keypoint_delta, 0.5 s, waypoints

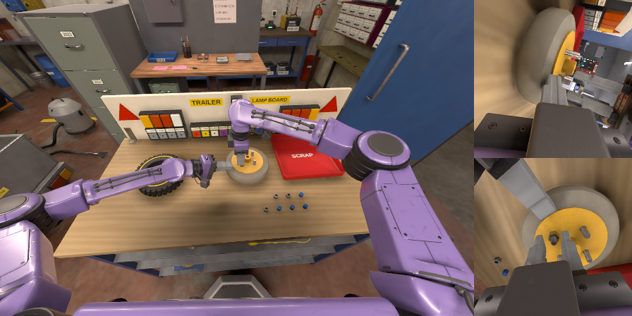R 14 470 418, 0 100 0, -4 0 100, 26. L -34 502 410, 85 36 39, 33 -93 15, 0. Base. Head -1 48. Camera 568, 0 74 67, 100 0 0

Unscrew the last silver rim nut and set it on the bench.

R502527507472500512527500485 L500503502500507497499506496 B500500500
